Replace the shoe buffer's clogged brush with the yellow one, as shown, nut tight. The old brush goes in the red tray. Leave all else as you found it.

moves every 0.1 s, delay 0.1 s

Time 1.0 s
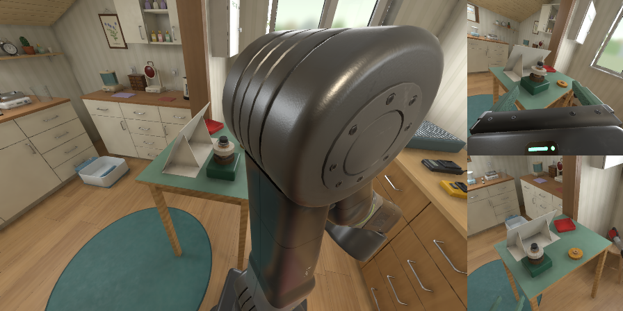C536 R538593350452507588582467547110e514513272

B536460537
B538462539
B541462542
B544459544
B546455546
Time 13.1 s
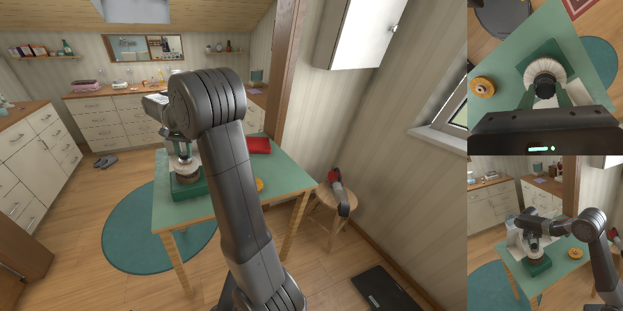C535 R449606398500600500400500501040e491523319

R501499499500447500500
R501499499500447500500
R501499499500446500500
R501499499500446500500
R501499499500447500500
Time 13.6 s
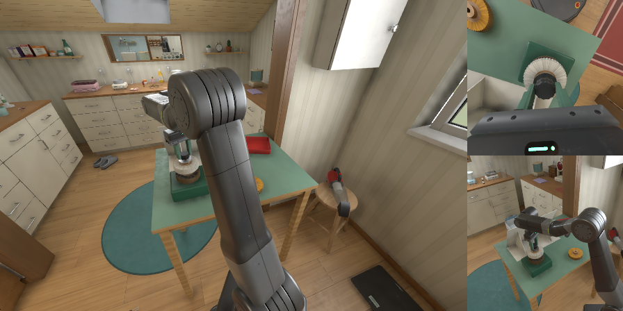C535 R449606398500600500453500412040e491523319

R501499499500447500500
R501499499500447500500
R501499499500447500500
R501499499500446500500
R501499499500446500500
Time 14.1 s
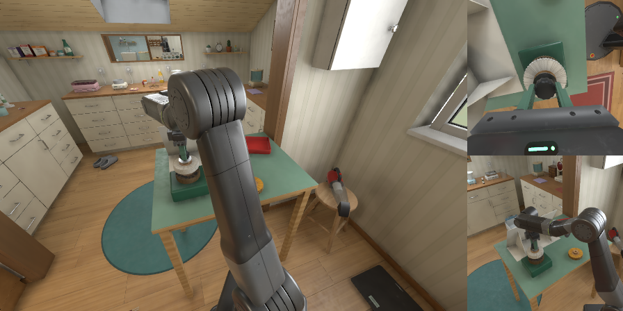C535 R449606398500600500548500412040e491523319

R501499499500447500500
R501499499500447500500
R501499499500447500500
R501499499500447500500
R501499499500448500500
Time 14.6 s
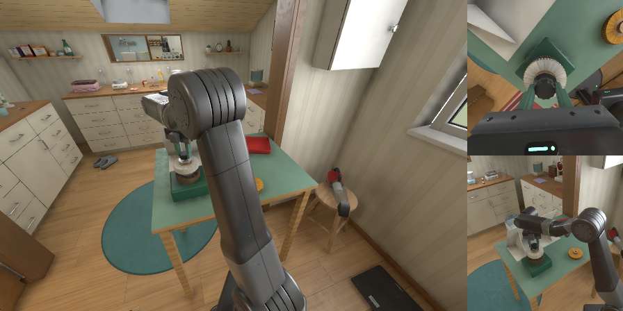C535 R449606398500600500598500482040e491523319

R501499499500459500500
R501499499500472500512
R501499499500483500500
R501499499500491500500
hold
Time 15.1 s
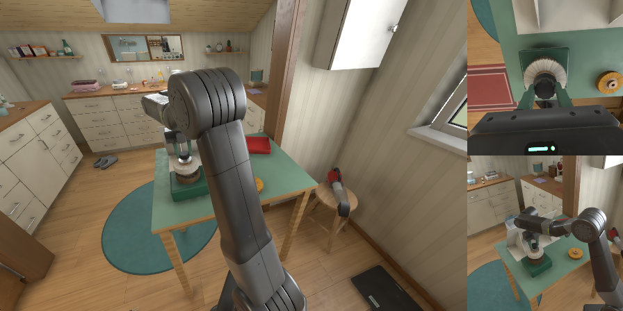C535 R449606398500600500592500539040e491523319

hold
hold
hold
hold
R501500499500512500500
R501500499500526500500
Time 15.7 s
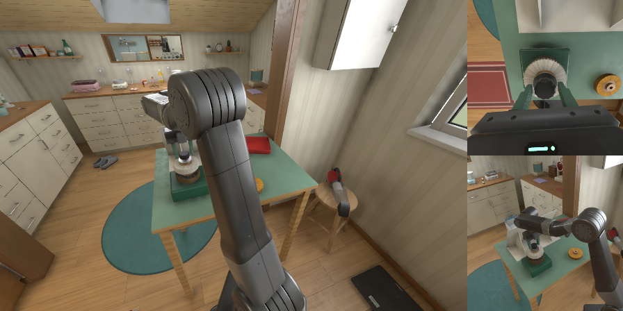C535 R449606398500600500594500534052e491523319

R500499499500539500500
R500499499500549500500
R501499499500554500500
R501499500500555500500
R501499500501555500500
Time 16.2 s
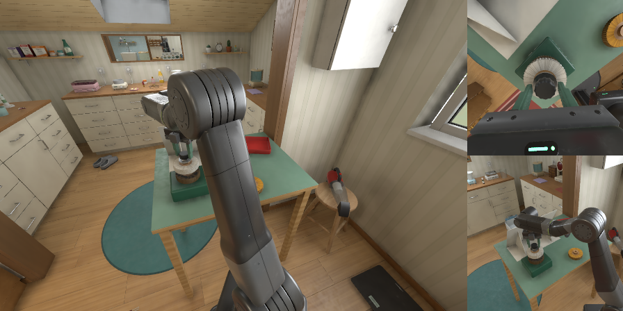C535 R449605398500600500580500440052e491523319

R501500499501555500500
R501499498500555500500
R501499499500555500500
R501499500500555500500
R500500499500555501500
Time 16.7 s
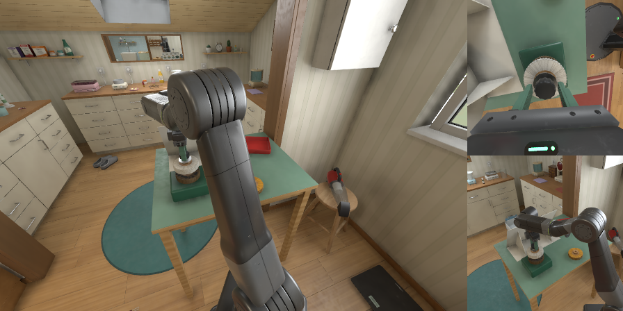C535 R449606398500600500501500400052e491523319

R500500499500555501500
R501499499500555500500
R501499499500555500500
R501499499500555500500
R501499499500555500500
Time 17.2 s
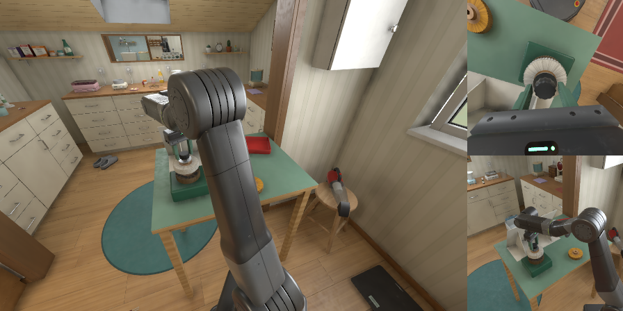C535 R449606398500600500415500447052e491523319

R501499499500555500500
R501499499500555500500
R501499499500555500500
R501500499500555501500
R500500499500555501500
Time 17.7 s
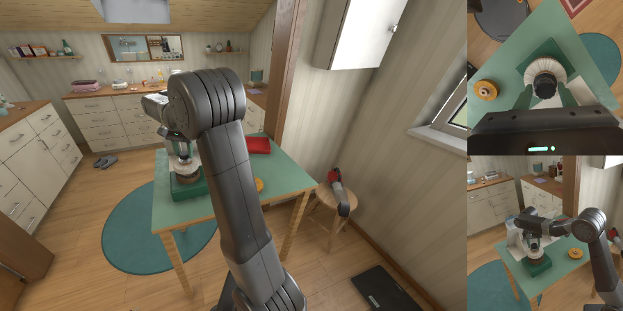C535 R449606398500600500416500554052e491523319

R501499499500555500500
R501499500500555500500
R501499500500555500500
R501499499500555500500
R500499499501555500500
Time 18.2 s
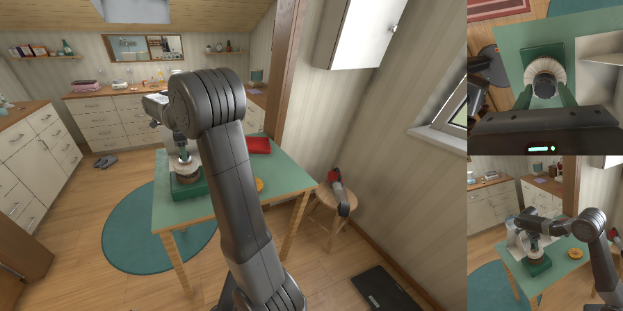C535 R449606398500600500503500600052e491523319

R500499499501553500500
R501499499500542500500
R501500499500530500460
R501500499500518500460
R501499499500509500460
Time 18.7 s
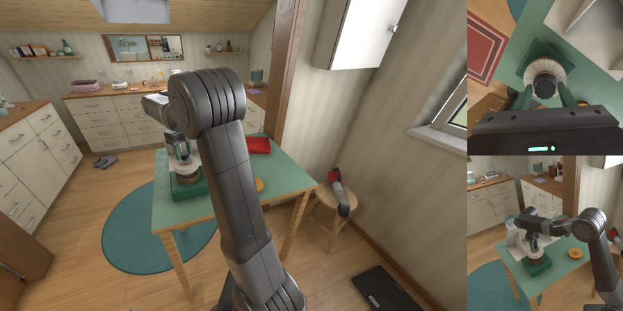C535 R449606398500600500557500582044e491523319

R501499499500503500460
R501499499500500500490
R501499499500500500490
R501499499500500500490
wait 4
R501499499500488500500
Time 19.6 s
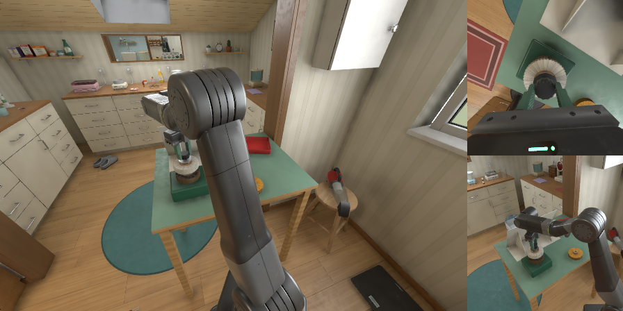C535 R449606398500600500560500580040e491523319

R501499499500474500500
R501499499500460500500
R501499499500451500500
R501499499500446500500
R501499499500445500500
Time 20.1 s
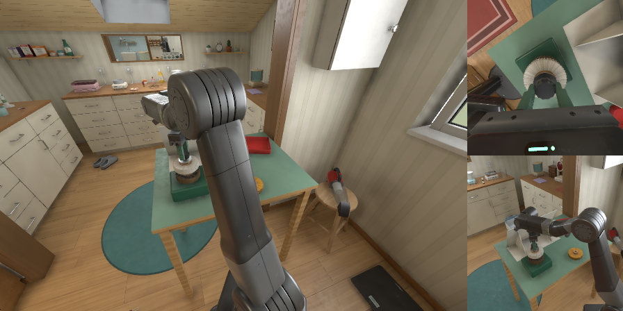C535 R449606398500600500479500598040e491523319

R501499499500445500500
R501499499500445500500
R501499499500445500500
R501499499500445500500
R501499499500444500500
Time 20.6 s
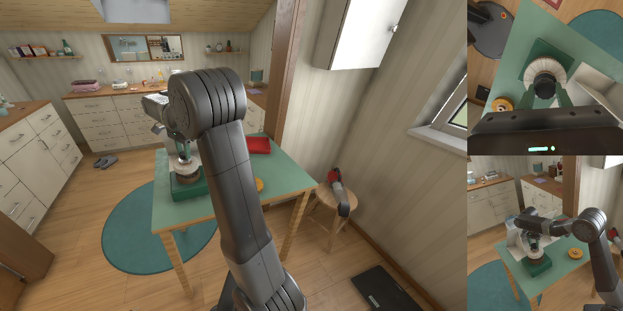C535 R449606398500600500406500533040e491523319

R501499499500444500500
R501499499500445500500
R501499499500445500500
R501499499500445500500
R501499499500445500500
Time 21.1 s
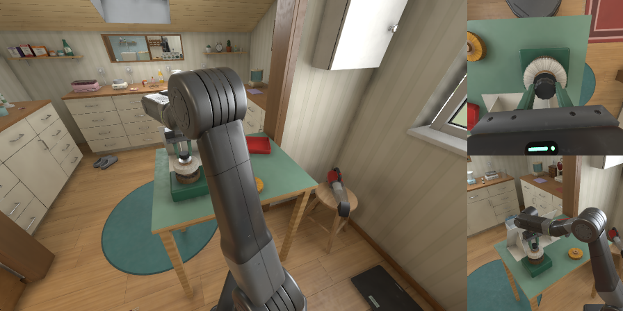C535 R449606398500600500417500444040e491523319

R501499499500445500500
R501499499500445500500
R501499499500445500500
R501499499500445500500
R501499499500445500500
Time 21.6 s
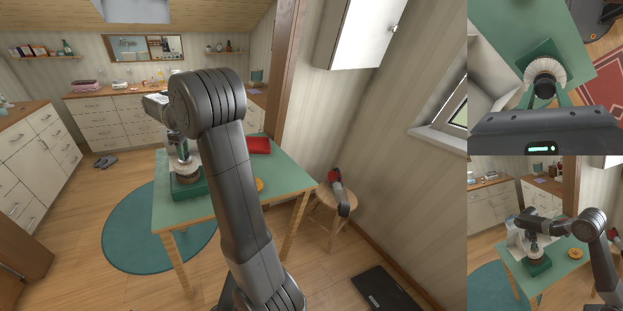C535 R449605398500600500504500400040e491523319

R501499499500445500500
R501499499500444500500
R501499499500444500500
R501499499500445500500
R501499499500445500500
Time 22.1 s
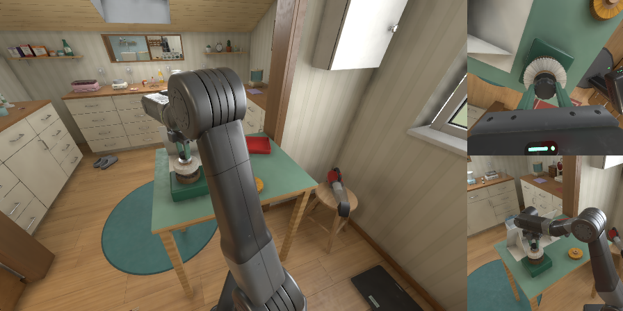C535 R449605398500600500592500461040e491523319

R501499499500445500500
R501499499500447500500
R501499499500458500500
R501499499500471500512
R501499499500483500500
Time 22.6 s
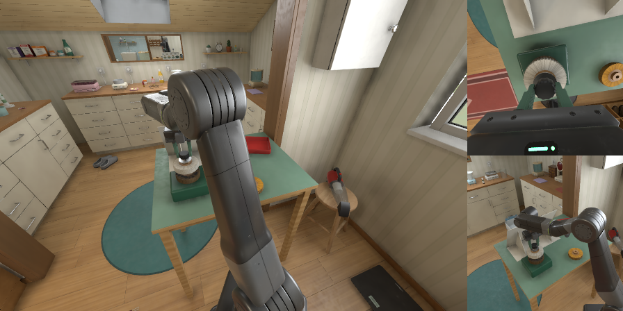C535 R449605398500600500595500532040e491523319

R501499499500491500500
R501499499500496500500
hold
hold
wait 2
R501499499500512500500
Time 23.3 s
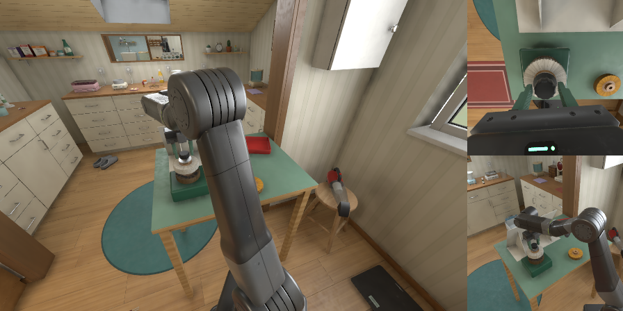C535 R449605398500600500592500540052e491523319

R501499499500526500500
R500499499500540500500
R500499500501549500500
R501500500501554500500
R501500499500555500500
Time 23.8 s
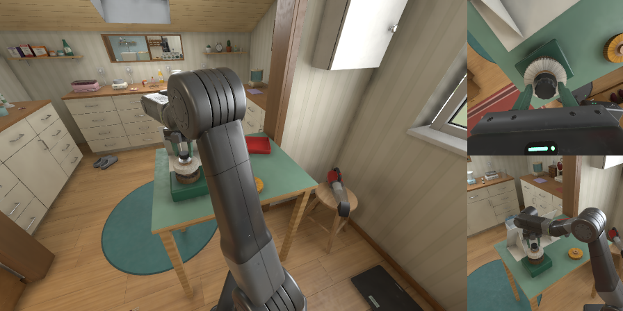C535 R449605398500600500594500467052e491523319

R501499499500555500500
R501499499500555500500
R501499499500555500500
R501499499500555500500
R501499499500555500500
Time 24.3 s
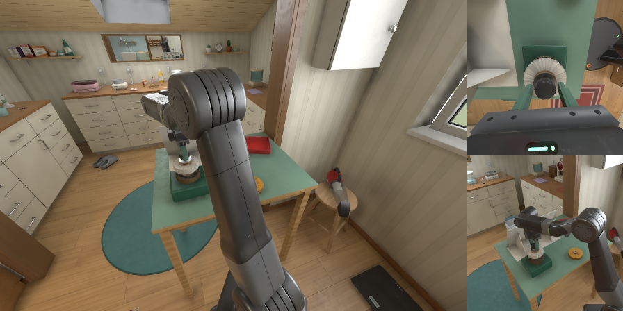C535 R449605398500600500521500402052e491523319

R501499499501555500500
R501500499501555500500
R500500499500555501500
R500499499500555501500
R501499499500555500500
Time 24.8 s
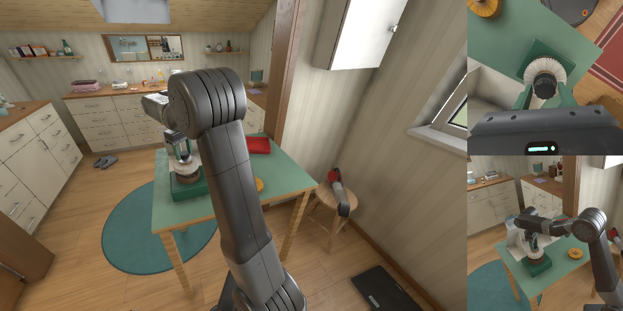C535 R449605398500600500421500439052e491523319

R501499499500555500500
R501499499500555500500
R501499499500555500500
R501499499500555500500
R500499499500555501500
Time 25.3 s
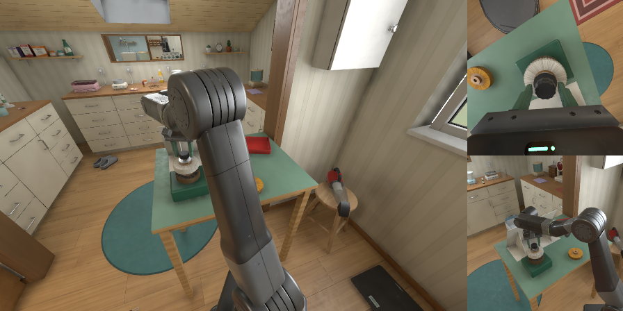C535 R449605398501600500403501526052e491523319

R500500500500555501500
R501500500500555500500
R501499499500555500500
R501499499500555500500
R501499499500555500500
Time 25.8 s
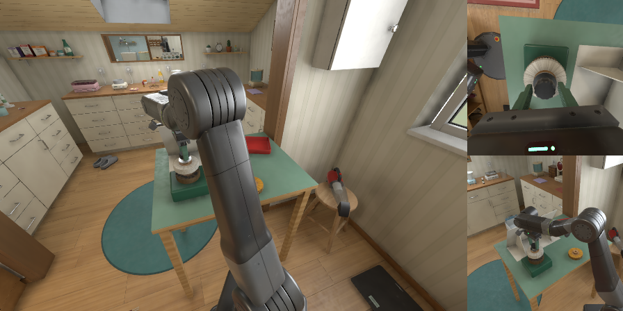C535 R449605398500600500482500598052e491523319

R501500499501555500500
R501499499501553500500
R501499499500542500500
R501499499500529500460
R500499499500517500460
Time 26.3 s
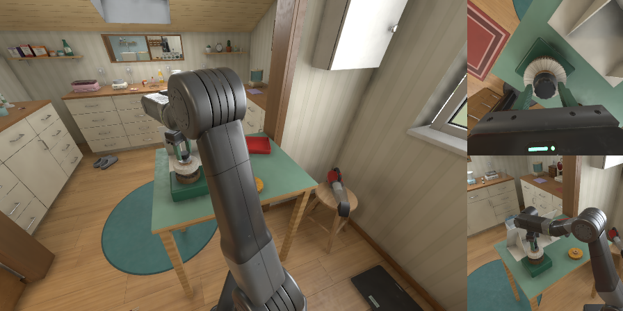C535 R449605398500600500552500585052e491523319

R500499499500509500460
hold
R501500499500501500490
R501500499500500500490
R501500499500500500490
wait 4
R501500499500488500500
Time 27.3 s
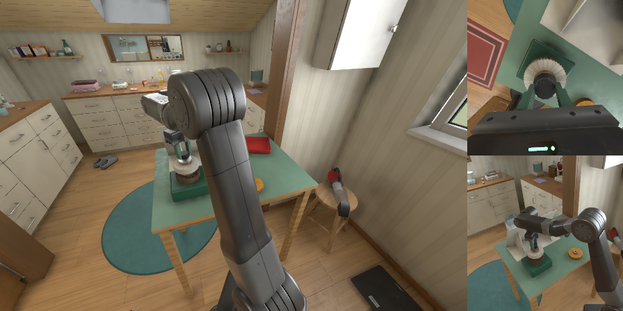C535 R449605398500600500559500581040e491523319

R501500499500474500500
R501500499500461500500
R501500499500451500500
R501500499500446500500
R501500499500444500500
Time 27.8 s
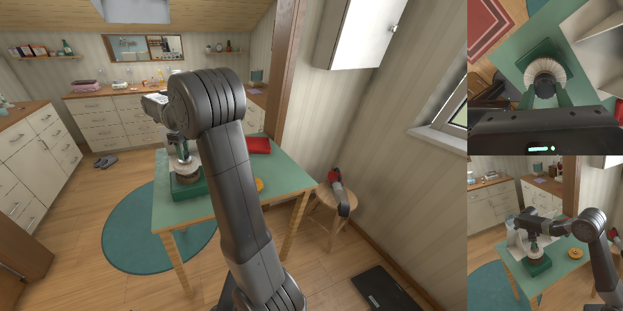C535 R449605398500600500500500600040e491523319

R501500499500444500500
R501500499500445500500
R501500499500445500500
R501500499500445500500
R501500499500445500500
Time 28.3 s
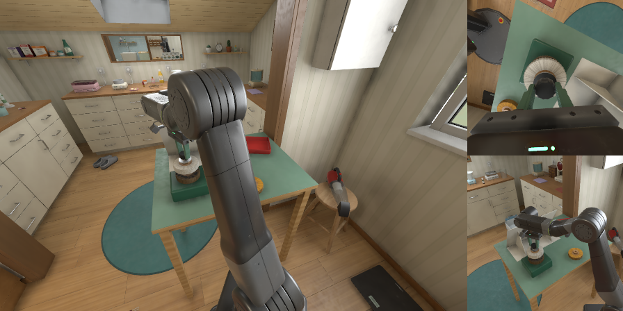C535 R449605398500600500414500551040e491523319

R501500499500445500500
R501500499500444500500
R501500499500444500500
R501500499500445500500
R501500499500445499500
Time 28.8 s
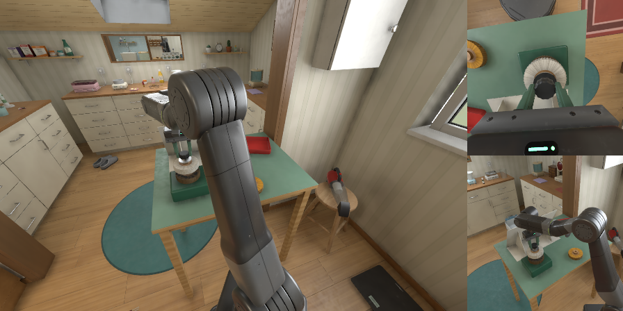C535 R449605398500600500412500453040e491523319

R501500499500445499500
R501500499500445500500
R501500499500444500500
R501500499500444500500
R501500499500445500500
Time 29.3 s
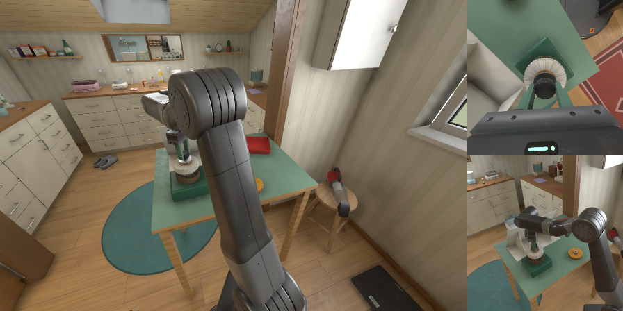C535 R449605398500600500504500400040e491523319

R501500499500445500500
R501500499500445500500
R501500499500445500500
R501500499500445500500
R501500499500445500500
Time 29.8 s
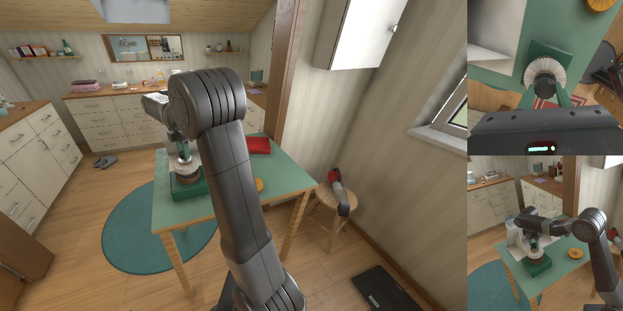C535 R449605398500600500582500443040e491523319

R501500499500445500500
R501500499500447500500
R501500499500458500500
R501500499500470500512
R501500499500482500500
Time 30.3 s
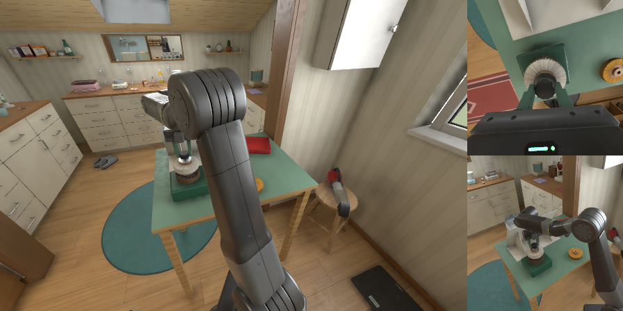C535 R449605398500600500596500528040e491523319

R501500499500491500500
hold
hold
hold
hold
